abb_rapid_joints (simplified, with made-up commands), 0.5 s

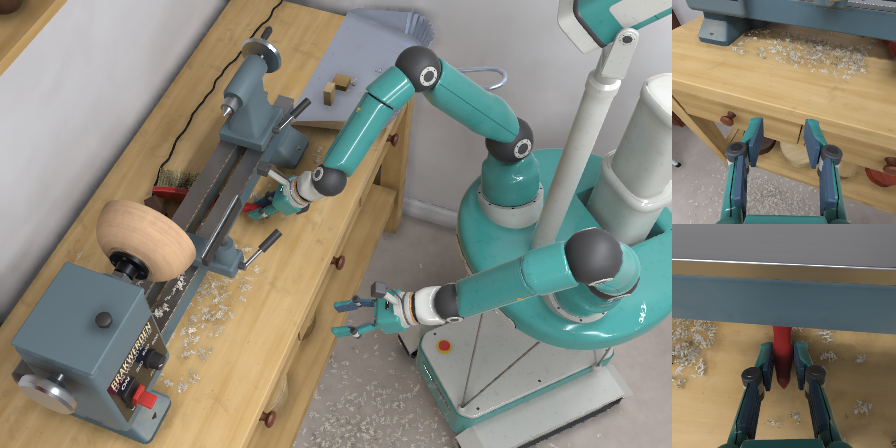R joints -3 35 99 -92 43 107, 645 -305 25, 58 -45 -68, -62 -79 0, 21. L joints -10 27 122 -16 -27 -12, 599 55 76, 79 -44 -42, -48 -88 0, 44. Torso joints 441. Camera 891 711 1440, -23 -52 -82, -91 41 -1
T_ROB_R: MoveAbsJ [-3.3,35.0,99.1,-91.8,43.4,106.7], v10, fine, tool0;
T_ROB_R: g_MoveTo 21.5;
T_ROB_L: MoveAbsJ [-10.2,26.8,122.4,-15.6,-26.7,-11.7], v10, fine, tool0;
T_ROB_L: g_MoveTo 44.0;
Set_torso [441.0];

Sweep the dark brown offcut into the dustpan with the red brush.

T_ROB_R: MoveAbsJ [-3.4,35.6,98.0,-92.8,41.7,105.2], v30, fine, tool0;
T_ROB_R: g_MoveTo 0.0;
